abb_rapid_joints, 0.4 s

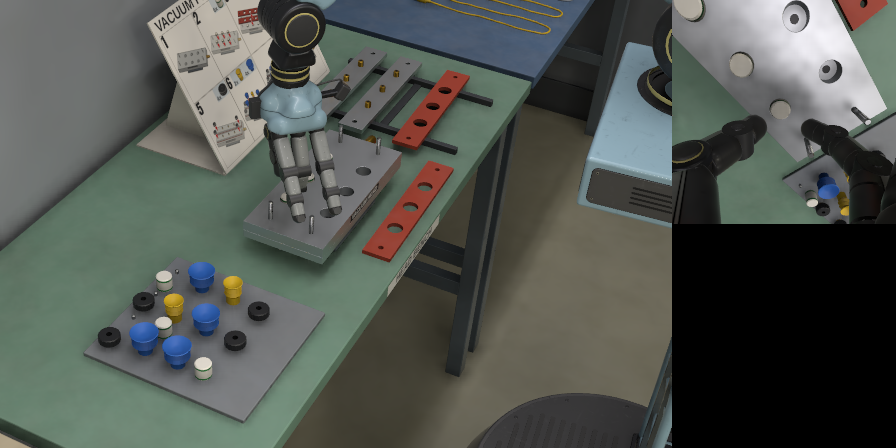R joints 10 46 28 114 -38 31 -89, 635 141 110, -2 3 -100, -69 72 3, 34, tips 0 -30 176, 30 123 158, 0 28 178, -30 124 157. Torso joints 661. Base. Camera 105 1472 1144, 25 -75 -62, -93 -35 5
MoveAbsJ [9.8,45.6,28.5,113.8,-37.7,30.6,-88.8], vmax, fine, tool0;
g_MoveTo 34.1;
Set_thumb [0.0,-29.7,175.6];
Set_index [30.3,123.3,158.4];
Set_middle [0.0,27.7,177.7];
Set_ring [-30.3,124.3,157.3];
Set_torso [661.4];
Set_base [0.0,0.0,0.0];

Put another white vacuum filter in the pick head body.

MoveAbsJ [2.2,44.4,29.0,111.2,-33.8,33.4,-79.8], vmax, fine, tool0;
g_MoveTo 34.4;
Set_thumb [0.0,-30.2,175.5];
Set_index [30.3,124.7,157.0];
Set_middle [0.0,27.3,177.8];
Set_ring [-30.3,124.4,157.1];
